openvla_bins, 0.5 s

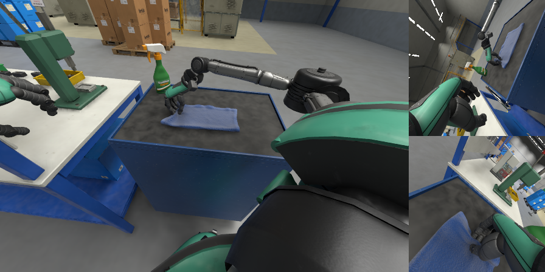R -125 -107 604, -5 68 73, -100 -8 1, 10, tips 14 32 125, 21 57 126, 4 57 125, -12 51 122, -28 56 109. L -342 -34 277, -27 25 93, -51 78 -36, 41, tips 15 -19 124, 21 -74 125, 4 -75 125, -13 -75 122, -28 -77 109. Camera 386, 5 -69 -72

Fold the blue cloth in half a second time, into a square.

130 128 128 128 128 128 0 130 145 121 127 118 124 128 123 126 128 127 128 129 124 128 128 128 128 128 128 128 109 128 128 128 128 128 128 128 128 128 128 128 128 128 128 128
